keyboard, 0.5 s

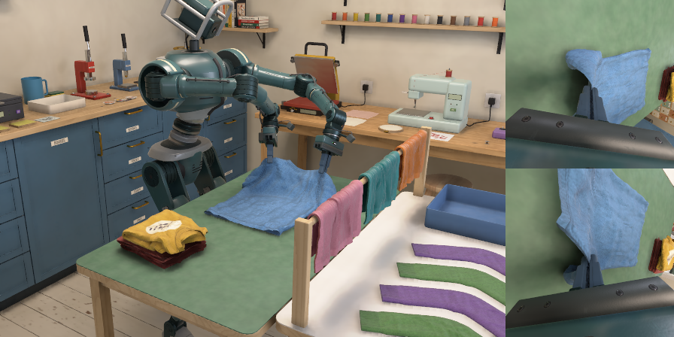R 70 643 1921, -2 82 -58, -15 -57 -81, 3. L 261 643 1805, -25 87 -43, -77 -45 -45, 2. Base. Camera 1534, 0 33 94, 100 0 0

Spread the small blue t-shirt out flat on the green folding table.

R> d23 f21 s4 k1 l1 x2 L> a14 f22 w21 x2
